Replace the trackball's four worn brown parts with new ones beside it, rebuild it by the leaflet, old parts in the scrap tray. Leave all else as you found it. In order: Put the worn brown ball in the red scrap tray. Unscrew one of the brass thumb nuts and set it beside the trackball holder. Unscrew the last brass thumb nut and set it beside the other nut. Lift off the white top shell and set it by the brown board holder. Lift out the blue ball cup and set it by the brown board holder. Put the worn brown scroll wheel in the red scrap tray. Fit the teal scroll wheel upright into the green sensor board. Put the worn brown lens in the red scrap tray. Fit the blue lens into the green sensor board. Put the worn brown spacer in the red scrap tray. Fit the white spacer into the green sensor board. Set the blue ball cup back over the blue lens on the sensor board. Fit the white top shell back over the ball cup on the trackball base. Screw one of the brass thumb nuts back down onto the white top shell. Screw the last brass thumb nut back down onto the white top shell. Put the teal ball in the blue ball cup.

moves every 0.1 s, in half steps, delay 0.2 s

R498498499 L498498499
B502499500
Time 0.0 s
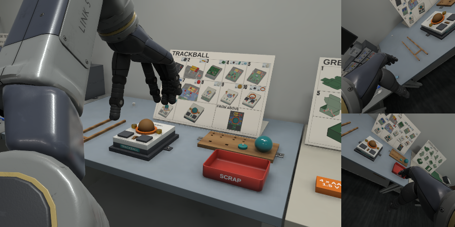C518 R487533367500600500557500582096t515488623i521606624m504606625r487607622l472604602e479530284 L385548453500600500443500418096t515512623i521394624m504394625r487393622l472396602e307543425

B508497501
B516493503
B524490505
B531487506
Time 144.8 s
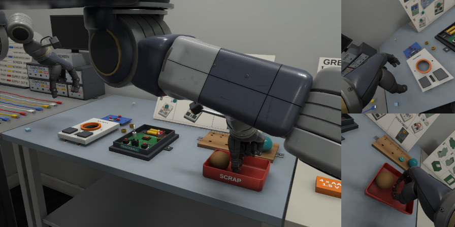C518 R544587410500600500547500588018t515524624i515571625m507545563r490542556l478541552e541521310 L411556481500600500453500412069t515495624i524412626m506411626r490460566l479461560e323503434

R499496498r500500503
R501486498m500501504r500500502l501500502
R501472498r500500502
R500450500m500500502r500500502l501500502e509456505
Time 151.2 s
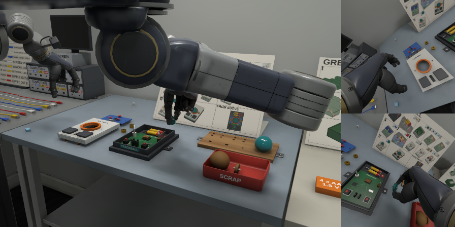C518 R500567445483598511550499586013t514528624i515566625m506544567r490541560l479540554e556533368 L411556481500600500453500412069t515495624i524412626m506411626r490460566l479461560e322502433

R437502494519500533500e473560465
R439504494517500532500e470558462
R445510494515500532500
R457530496511500524500
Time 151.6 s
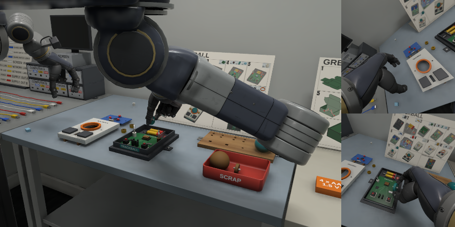C518 R486567444460588524551499586013t514528624i515566625m507544567r490541560l479540554e551545361 L411556481500600500453500412069t515495624i524412626m506411626r490460566l479461560e322502433

R472548496508500515500
R487546496
R497532497501500502500
R501518498
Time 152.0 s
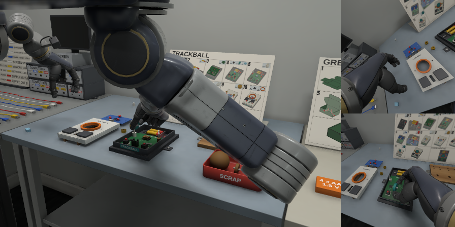C518 R476573444445577532551500586012t514528624i515566625m507544567r490541560l479540554e544556351 L411556481500600500453500412069t515495624i524412626m506411626r490460566l479461560e323502433

hold
hold
R501500498
hold
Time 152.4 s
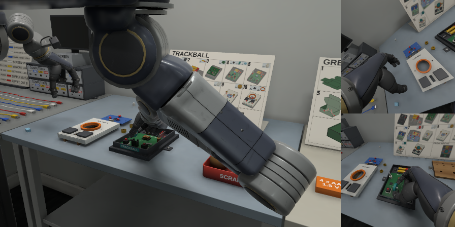C518 R475577444444576532551501586012t514528624i515566625m507544567r490541560l479540554e542557348 L411556481500600500453500412069t515495624i524412626m506411626r490460566l479461560e323502433

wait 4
R501500498
hold
hold
hold
R501506498500498500500
R502512499502494501500
R502516499501494502500
R501518498501494502500
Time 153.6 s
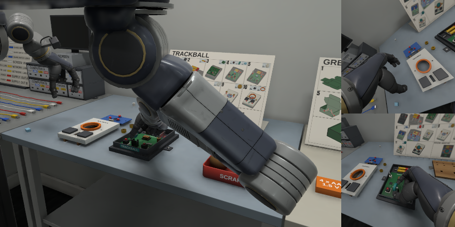C518 R475579444444576532549501587012t514528624i515566625m507544567r490541560l479540554e542557348 L411556481500600500453500412069t515495624i524412626m506411626r490460566l479461560e322502433

R501518498502494501500
R501514498502496501500
R501512498
R501510498
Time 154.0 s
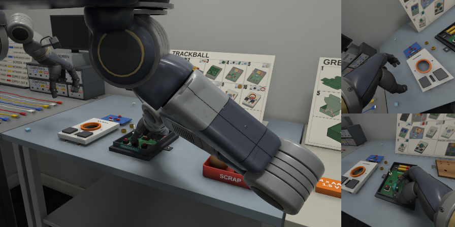C518 R475582444442575530545500589012t514528624i515566625m507544567r490541560l479540554e544555345 L411556481500600500453500412069t515495624i524412626m506411626r490460566l479461560e322502433

hold
hold
Rt500502500i501497500
Rt500501500i500499500
Rt500499500i500501500
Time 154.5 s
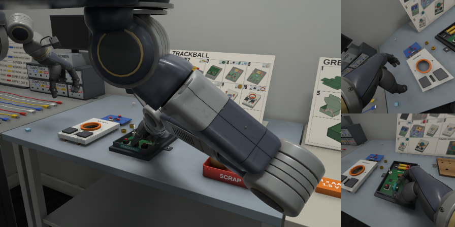C518 R475584444441575530545500589012t514528624i515566625m506544567r490541560l479540554e543555344 L411556481500600500453500412069t515495624i524412626m506411626r490460566l479461560e323502433

Rt500498500i500502500
Rt500497500i500503500
hold
Rt500497500i499500500
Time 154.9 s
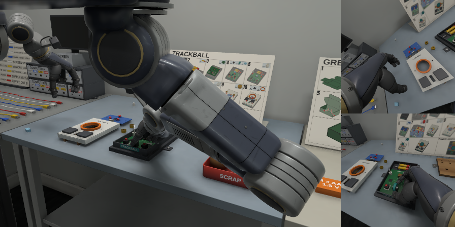C518 R475584444441575530545500589014t514527624i515568625m506544568r490541560l479540554e543555344 L411556481500600500453500412069t515495624i524412626m506411626r490460566l479461560e323502433

Rt500496500i500499500
R501498498
R501488498
R499474498t499496501
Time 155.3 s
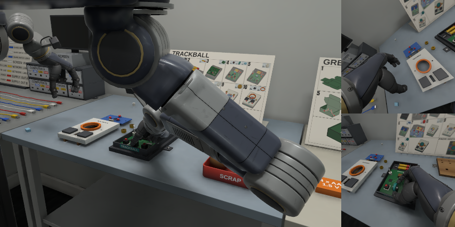C518 R475584444441575530545500589015t514526624i515569625m506544568r490541560l479540554e543555344 L411556481500600500453500412069t515495624i524412626m506411626r490460566l479461560e322502433

R500454500501500498500i500501500m500500502r500500502l500500502e518486524
R501440502499500496500t501503500i500497500m500499507r500499506l500499505e523480540
R502446507495500490500m500499506
R502464513491500483500t502509498i501492498m500500502r500499501l501500501
